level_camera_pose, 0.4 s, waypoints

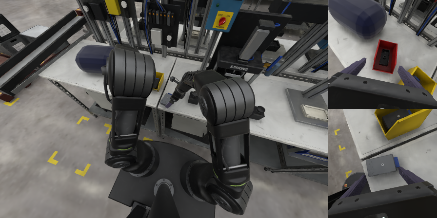R 51 652 454, -31 94 16, 46 0 89, 110. L -253 535 605, -20 79 58, 95 0 32, 110. Camera 688, 0 86 50, 100 0 0
R513663364469594516546500589110 L437634401480579558595500532110

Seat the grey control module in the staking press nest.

R515660363453585524546500589110
